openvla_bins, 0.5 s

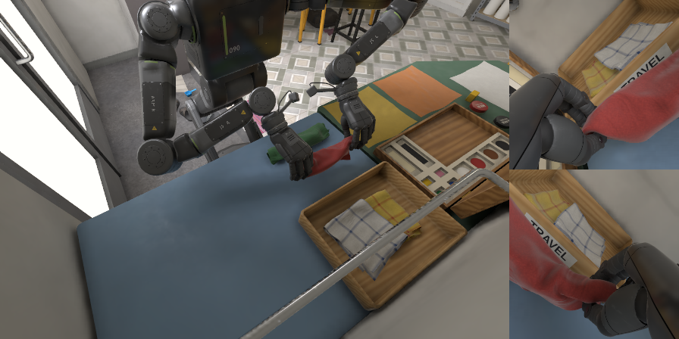R 129 5 699, 16 74 66, 65 42 -63, 1, tips 16 42 122, 21 57 124, 5 58 125, -13 54 122, -27 56 109. L 297 -77 751, 16 74 66, -34 -58 74, 0, tips 16 -41 123, 21 -56 125, 4 -55 126, -13 -51 122, -28 -53 109. Base. Camera 663, -2 -57 -82

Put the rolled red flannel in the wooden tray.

128 127 123 122 131 126 1 128 128 128 128 127 128 128 128 128 128 127 128 128 127 128 128 127 123 123 131 126 0 128 128 128 128 128 128 128 128 128 128 128 128 128 128 128 128 128 128
